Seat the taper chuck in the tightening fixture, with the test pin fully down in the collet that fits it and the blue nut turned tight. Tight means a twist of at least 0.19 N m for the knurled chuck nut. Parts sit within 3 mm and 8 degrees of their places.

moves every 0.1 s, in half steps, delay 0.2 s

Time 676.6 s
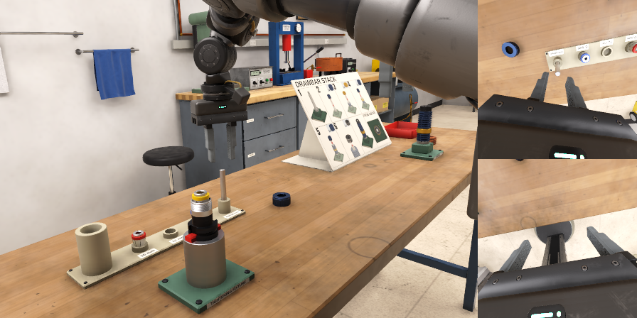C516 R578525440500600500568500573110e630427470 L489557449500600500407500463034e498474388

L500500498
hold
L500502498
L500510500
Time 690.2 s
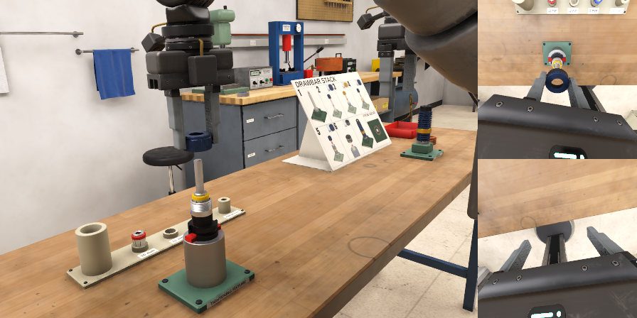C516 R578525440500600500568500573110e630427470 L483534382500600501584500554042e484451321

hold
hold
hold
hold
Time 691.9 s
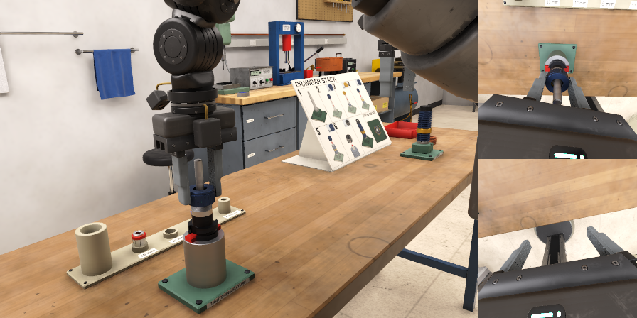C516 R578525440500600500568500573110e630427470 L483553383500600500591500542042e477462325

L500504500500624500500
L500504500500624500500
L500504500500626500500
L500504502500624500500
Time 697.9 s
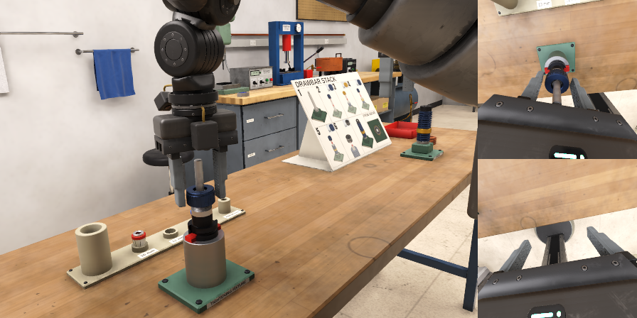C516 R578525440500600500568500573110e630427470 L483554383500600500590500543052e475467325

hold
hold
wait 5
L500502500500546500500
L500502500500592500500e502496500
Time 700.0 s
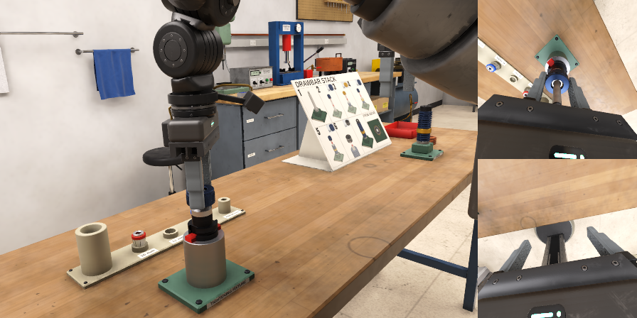C516 R578525440500600500568500573110e630427470 L483554382501600500475500403042e476464325

L498502502500624500500
L498502502500622500500e504490504
L498502504502622500500e498502500
L498502504502622500500
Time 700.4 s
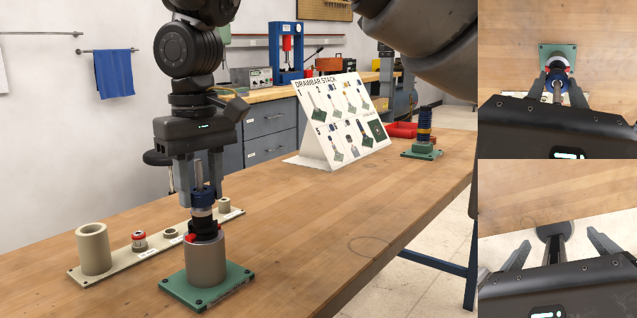C516 R578525440500600500568500573110e630427470 L483555382500600499407500463042e477462326

L498502504502622500500
L498502504502624500500
L500502504502624500500
L500502504500622500500
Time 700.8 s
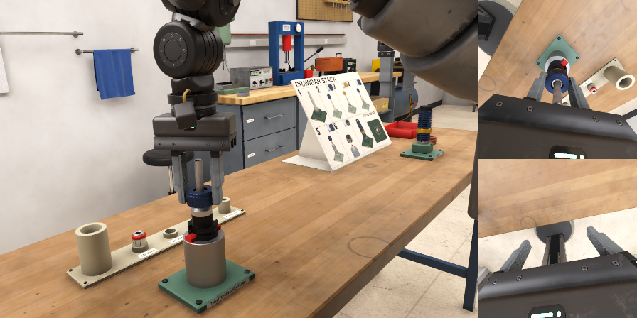C516 R578525440500600500568500573110e630427470 L483555382500600500410500544042e477463326

L500502504500622500500
L500502502500618498500e502494498
L500502502500602498500
L500502502500578500511
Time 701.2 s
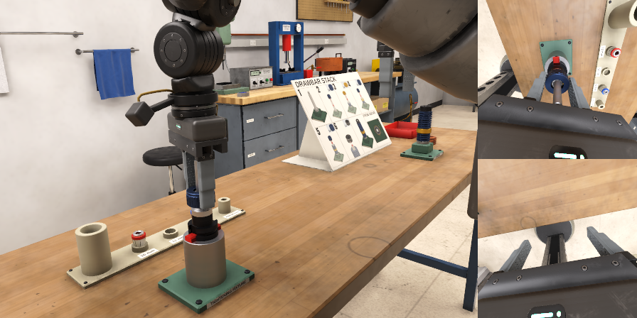C516 R578525440500600500568500573110e630427470 L483555382500600500463500593042e477462326

L500502502500544500500
L500502502500518498500
hold
L502498500500500500500
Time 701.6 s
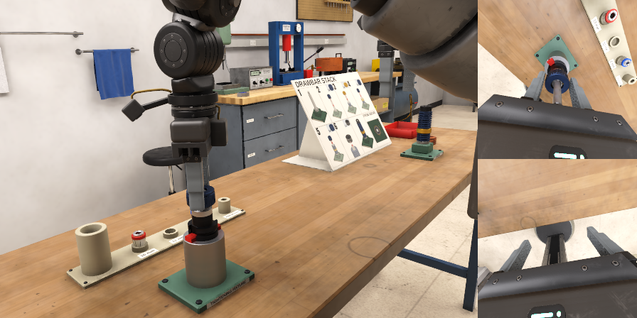C516 R578525440500600500568500573110e630427470 L483555383500600500508500600053e477462326

L502498500
hold
hold
hold
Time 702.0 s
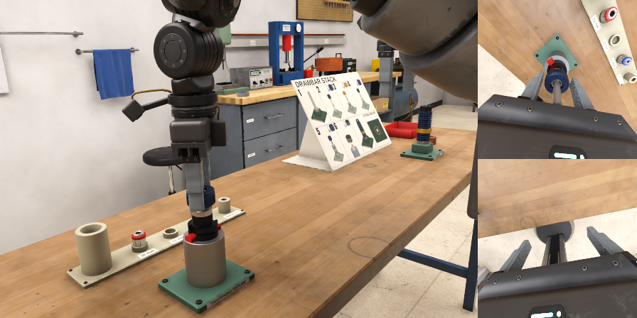C516 R578525440500600500568500573110e630427470 L483555383500600500509500600053e477462326

L500500500500454500500
L500500500500410500500e498502498
L500500500500384500500
L500500500500382500500
L500500500500382500500e498506498
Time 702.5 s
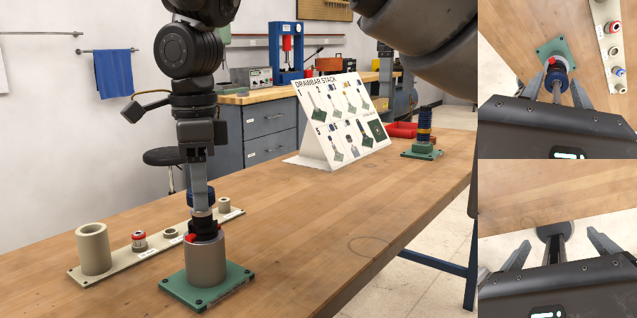C516 R578525440500600500568500573110e630427470 L483555383500600500480500598053e477462326

L500500500500382500500
L500500500500382500500
L500500500500382500500e498504498
L500500500500382500500
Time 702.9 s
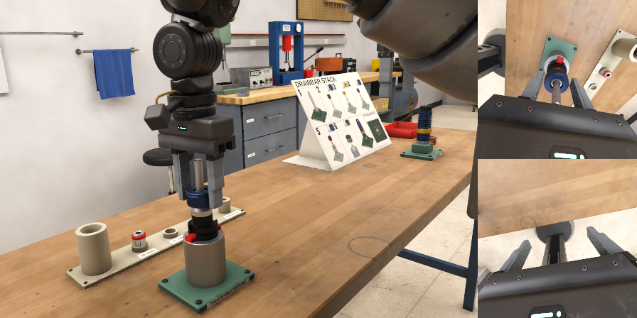C516 R578525440500600500568500573110e630427470 L483555383500600500411500545053e476464325

L500500500500382500500
L502500500500382500500
L500500498498382500500e498504502
L500500500500384500500
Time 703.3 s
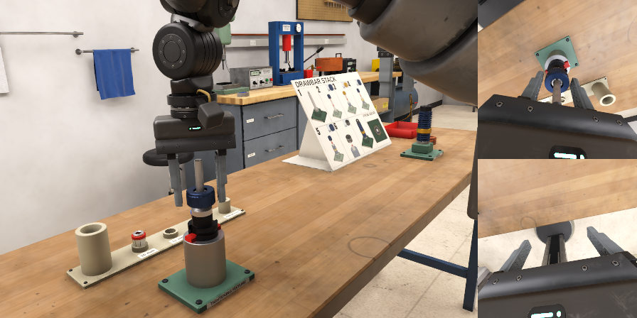C516 R578525440500600500568500573110e630427470 L483555383500600500406500466053e476465325

L500498500500382500500
L502500500500382500500e498504500
L500500500498380500500
L500500500498382500500
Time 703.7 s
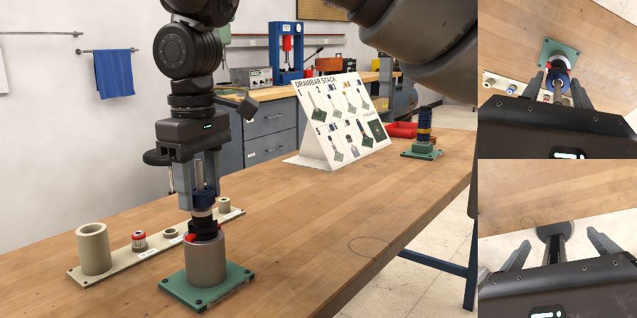C516 R578525440500600500568500573110e630427470 L483555383500600500459500409053e475466325

L500500500500382500500e500502500
L500500500500382500500
L500500500500384500500
L502500500500382500500
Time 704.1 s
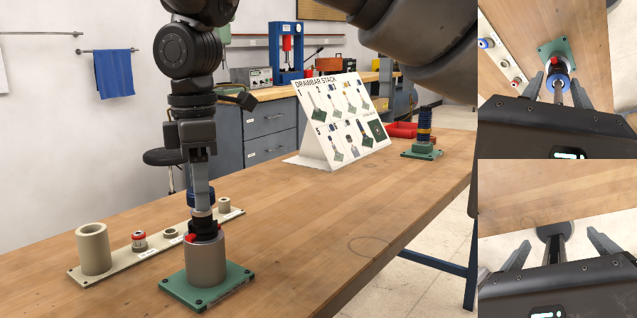C516 R578525440500600500568500573110e630427470 L483555383500600500538500407053e475467325

L500500500500382500500
L500498500500380500500e502496502
L500500500500382500500e508482504
L502500500500382500500
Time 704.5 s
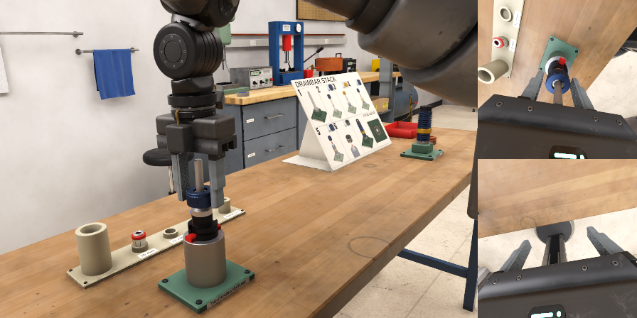C516 R578525440500600500568500573110e630427470 L483555383500600500593500463053e474469325

L502500500500390500500e504492502
L500500500500428500500
L500500500500468500500
hold
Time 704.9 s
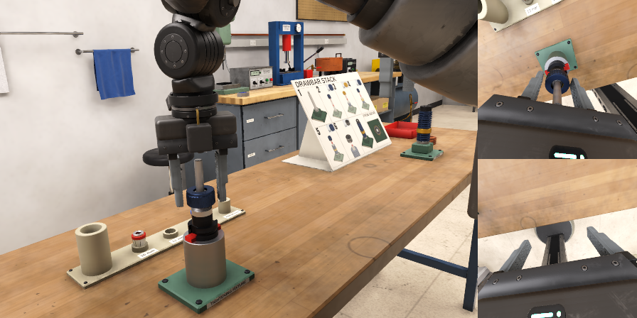C516 R578525440500600500568500573110e630427470 L483555383500600500595500531053e475467325

L500498500500500500477
hold
hold
hold
